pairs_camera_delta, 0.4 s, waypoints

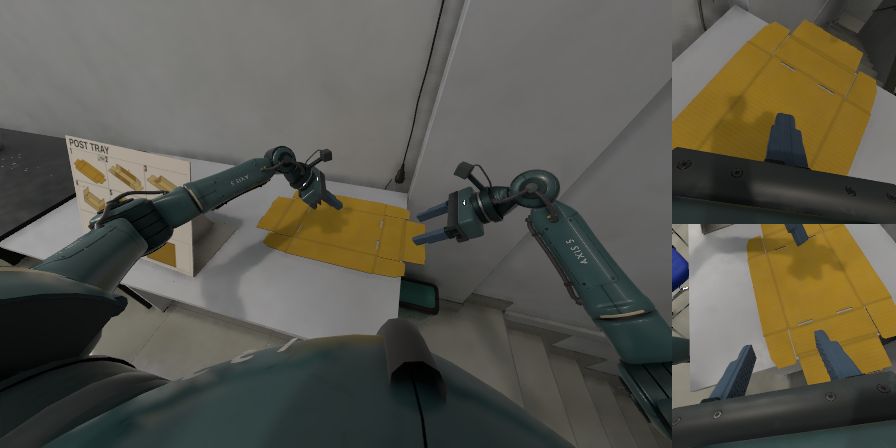R 198 9 520, -66 32 68, 36 -66 66, 70. L 5 -56 655, 67 45 59, 9 74 -67, 0. Base. Camera 535, 0 -69 -72

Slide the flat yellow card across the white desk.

R: position x=-43 y=-9 z=+47 rotation rx=-1.1 ry=-2.0 rz=-1.5 | L: position x=+4 y=+30 z=+46 rotation rx=-1.1 ry=+1.3 rz=+23.6 | base forward=+0 left=+0 turn_left=+0.0
